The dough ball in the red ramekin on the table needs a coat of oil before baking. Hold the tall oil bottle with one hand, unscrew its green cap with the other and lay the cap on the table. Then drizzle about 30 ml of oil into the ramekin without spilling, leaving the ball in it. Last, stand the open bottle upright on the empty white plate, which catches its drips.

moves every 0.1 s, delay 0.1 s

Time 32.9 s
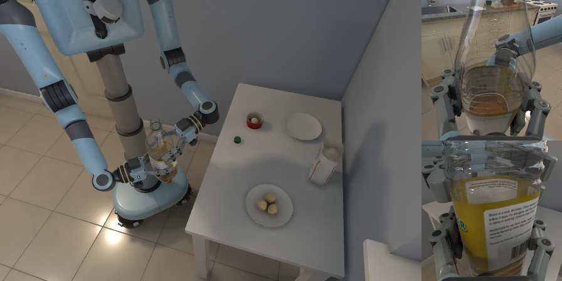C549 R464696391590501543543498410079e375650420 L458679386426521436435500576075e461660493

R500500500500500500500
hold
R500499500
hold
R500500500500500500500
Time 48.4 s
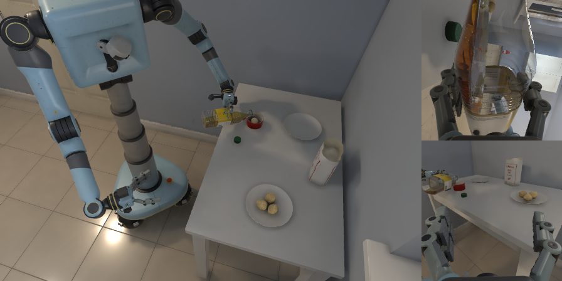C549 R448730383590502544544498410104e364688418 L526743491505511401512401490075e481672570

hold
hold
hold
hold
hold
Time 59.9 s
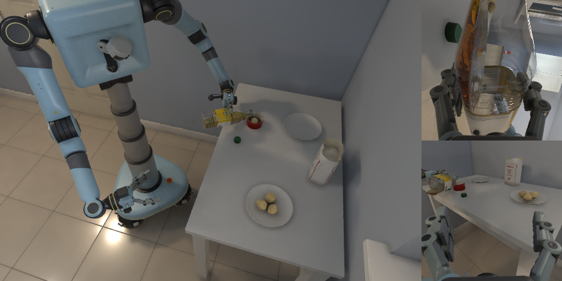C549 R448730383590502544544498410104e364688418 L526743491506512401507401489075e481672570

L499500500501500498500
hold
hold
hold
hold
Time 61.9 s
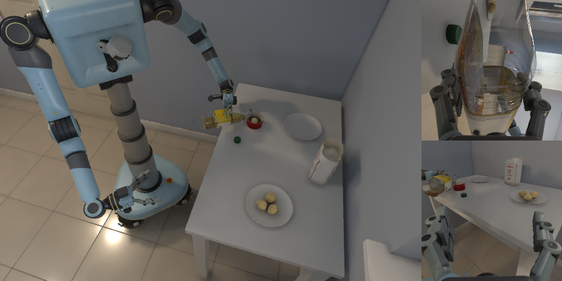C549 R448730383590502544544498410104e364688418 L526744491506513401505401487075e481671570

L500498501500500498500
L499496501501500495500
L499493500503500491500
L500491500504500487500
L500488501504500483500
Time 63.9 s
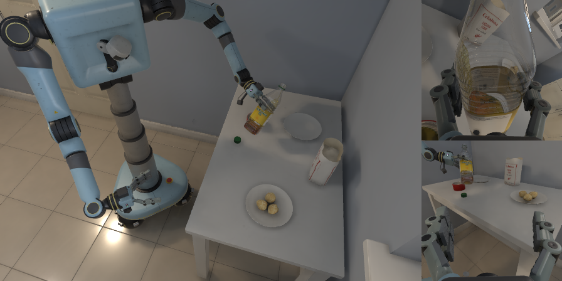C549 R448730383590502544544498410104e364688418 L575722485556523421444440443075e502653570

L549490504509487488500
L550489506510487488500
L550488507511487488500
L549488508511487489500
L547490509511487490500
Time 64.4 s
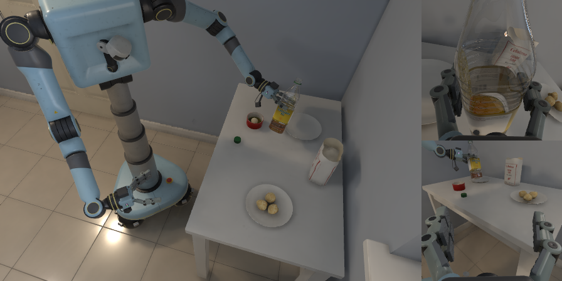C549 R448730383590502544544498410104e364688418 L600718487576522439448465422075e506658562

L545494511512487490500
L542499513513487491500
L538505514513487493500
L530513513512488495500
L523519510510490497500
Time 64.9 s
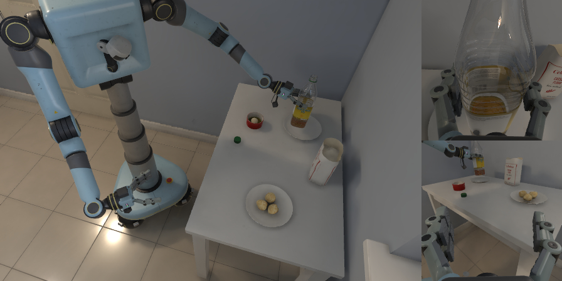C549 R448730383590502544544498410104e364688418 L621717493590521461463490408075e508667548

L514523507507493498500
L508524504504495500500
L502521502
L500514500
L499507500500500500500
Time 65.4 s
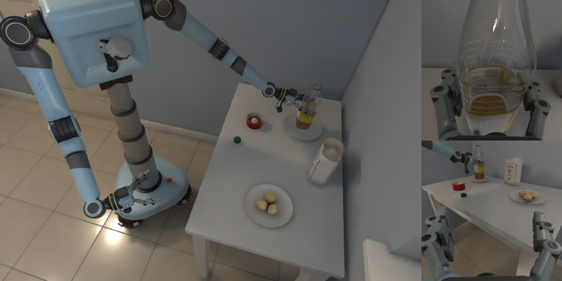C549 R448730383590502544544498410104e364688418 L626727496593522472471499404075e508673534

L500502500
L500499500
hold
hold
hold
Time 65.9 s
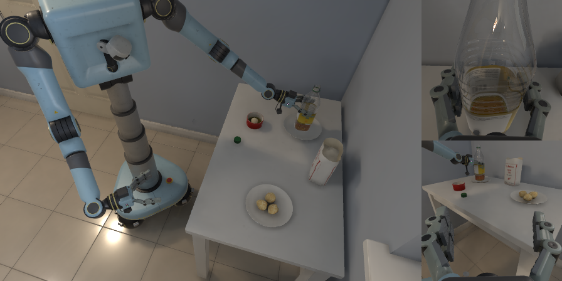C549 R448730383590502544544498410104e364688418 L626729496593522472471500404075e508674533

hold
hold
hold
hold
hold
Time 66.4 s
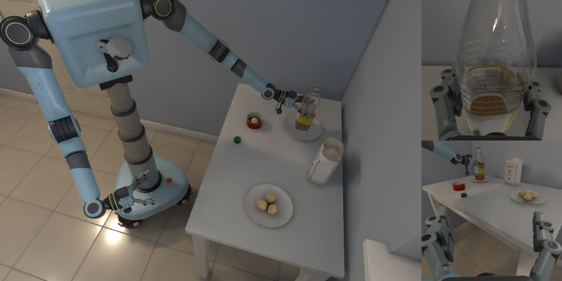C549 R448730383590502544544498410104e364688418 L626729496593522472471500404075e508674533

hold
hold
L500500500
L500502500
L499505500
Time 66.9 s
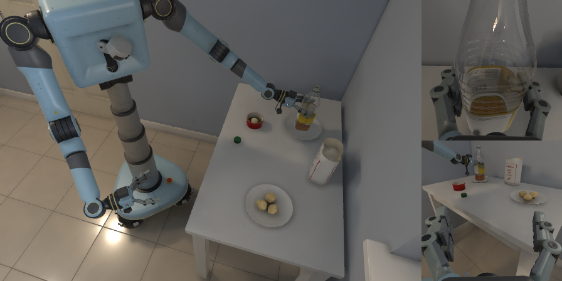C549 R448730383590502544544498410104e364688418 L626729496593522472471499404075e508674532

L499506500
L499506500
L500505500
L500506501
L500499500
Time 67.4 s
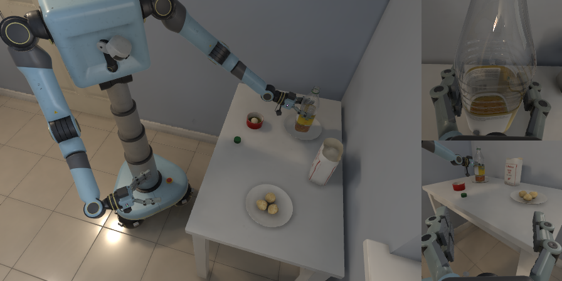C549 R447730383590502544544498410104e364688418 L626731496593522472471499404075e509674528

hold
L500499500
hold
hold
hold
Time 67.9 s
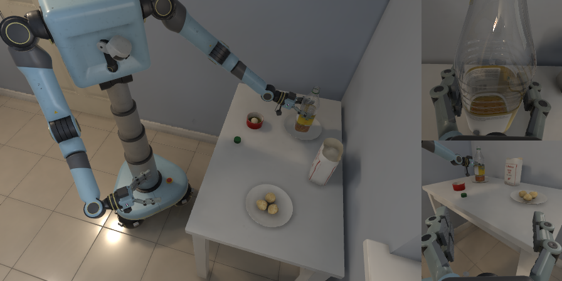C549 R448730383590502544544498410104e364688418 L626731496593522472471500404075e508674530

L500499500500500500525
hold
hold
hold
hold
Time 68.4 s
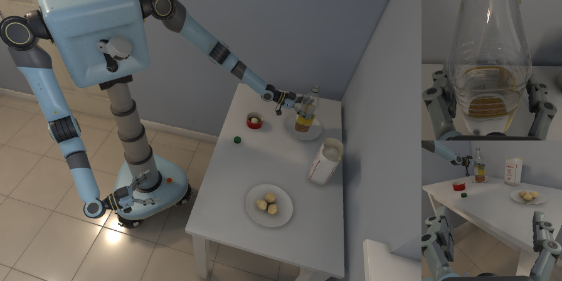C549 R448730383590502544544498410104e364688418 L626731495593522472471500404103e508674530

hold
hold
hold
L495499502
L489498504
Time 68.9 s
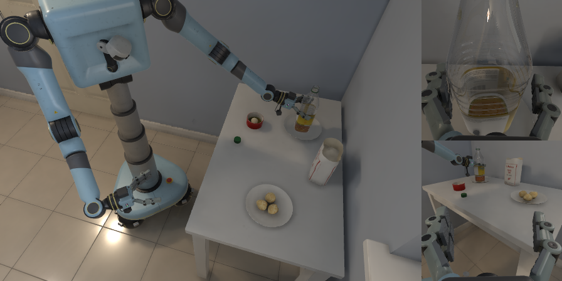C549 R448730383590502544544498410104e364688418 L626731495593522472471500404103e508674531

L479496508
L470494511
L461493513
L456491514
L456490514
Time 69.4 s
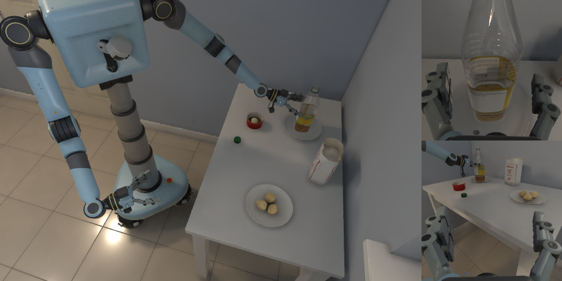C549 R448730383590502544544498410104e364688418 L612729500593523472471500404104e501671553

L459491513
L469493510
L480495506
L491496503
hold
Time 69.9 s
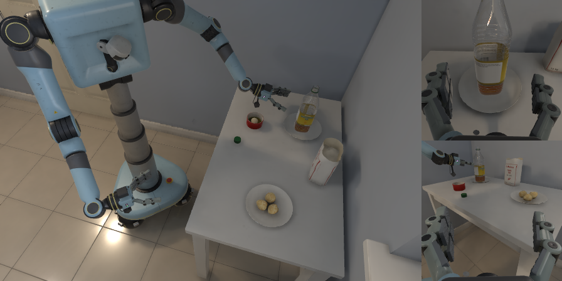C549 R447730383590502544544498410104e364688418 L596726504593523472471500404103e498663565

L500499500
hold
hold
hold
hold
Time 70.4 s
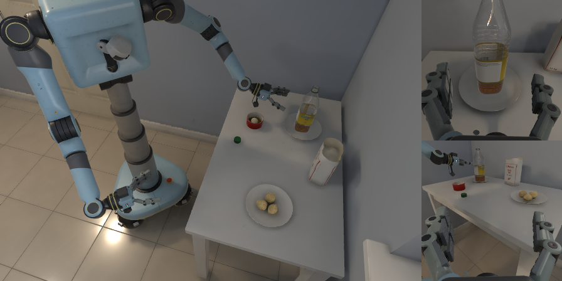C549 R448730383590502544544498410104e364688418 L596726505593522472471500404104e498663565

hold
hold
hold
hold
hold
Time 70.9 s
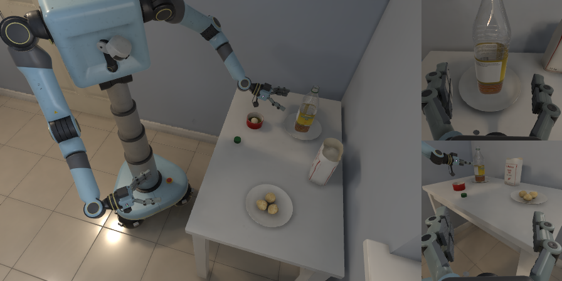C549 R448730383590502544544498410104e364688418 L596726505593522472471500404104e498664565

hold
hold
hold
hold
hold
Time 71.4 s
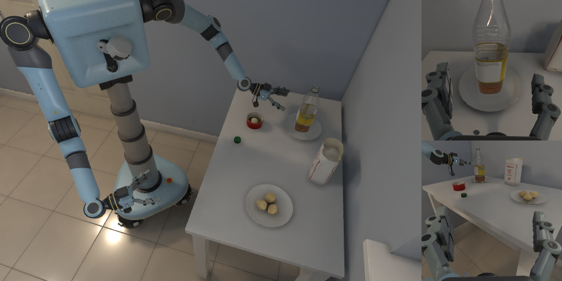C549 R448730383590502544544498410104e364688418 L596726505593522472471500404104e498664565

hold
hold
hold
hold
hold
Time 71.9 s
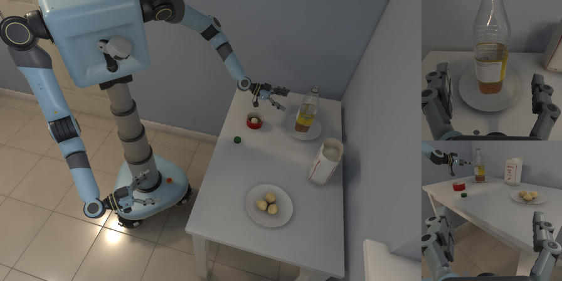C549 R448730383590502544544498410104e364688418 L596726505593522472471500404104e498664565

done
